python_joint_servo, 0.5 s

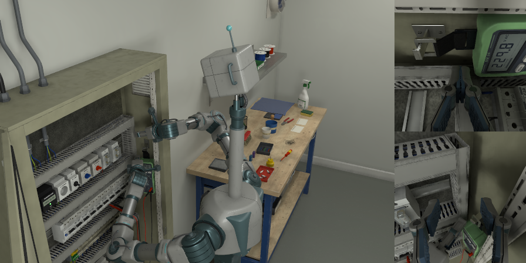R joints 126 35 -85 113 57 -105 85, 525 -171 616, 88 -31 -36, -33 -94 0, 57. L joints 66 8 -56 98 -150 38 -61, 576 -186 459, 59 -81 -5, 0 5 -100, 0. Torso joints 520. Base. Camera -484 1200 1427, 42 -80 -43, -89 -47 -1
right.servo_j([2.200, 0.607, -1.492, 1.981, 0.989, -1.841, 1.481])
right.gripper.move(0.057)
left.servo_j([1.152, 0.147, -0.985, 1.704, -2.610, 0.672, -1.066])
left.gripper.move(0.000)
torso.move(0.520)
base.move(0.000, 0.000, 0.000)

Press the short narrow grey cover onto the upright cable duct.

right.servo_j([2.506, 0.532, -1.619, 2.115, 1.303, -1.853, 1.718])
left.servo_j([0.990, 0.309, -0.896, 2.147, -2.729, 0.870, -0.933])
left.gripper.move(0.040)
